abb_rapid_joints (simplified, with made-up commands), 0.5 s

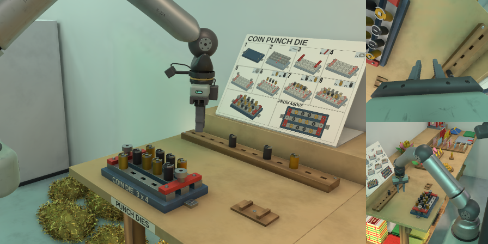R joints 6 43 -24 89 20 53 16, 572 -220 106, 0 1 -100, 80 60 0, 30. Torso joints 474. Base. Camera -116 -861 405, 67 69 -29, 72 -69 1
MoveAbsJ [6.4,42.7,-23.9,89.1,20.4,52.8,16.0], v10, fine, tool0;
g_MoveTo 29.8;
Set_torso [474.1];
Set_base [0.0,0.0,0.0];

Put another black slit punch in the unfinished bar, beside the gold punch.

MoveAbsJ [10.3,59.4,-22.2,58.7,21.2,65.3,22.0], v300, fine, tool0;
Set_base [0.0,0.1,0.0];
